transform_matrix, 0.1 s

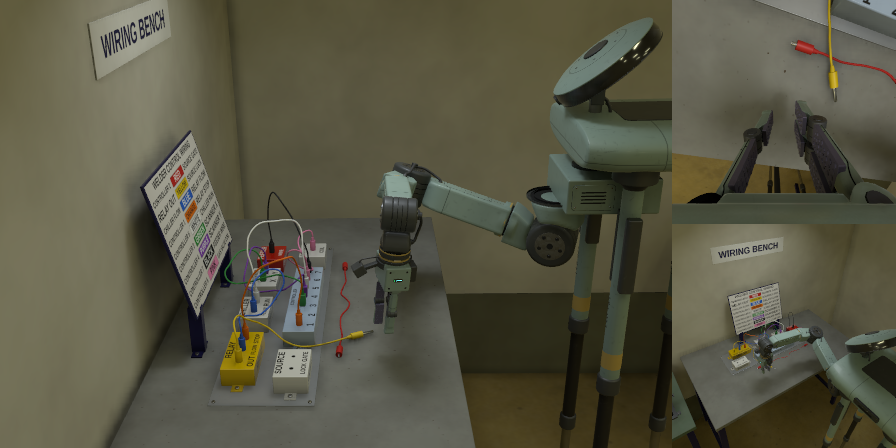R 619 262 92, 10 -6 -99, 24 -97 9, 28. Base. Camera 634 1673 877, 6 -93 -37, -100 -5 -3
matrix: 0.966 0.238 0.102 0.619 0.245 -0.967 -0.064 0.262 0.083 0.086 -0.993 0.092; gripper: 0.028
base: 0.000 0.000 0.000

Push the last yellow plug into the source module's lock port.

matrix: 0.922 0.374 -0.103 0.646 0.357 -0.922 -0.149 0.218 -0.151 0.100 -0.983 0.091
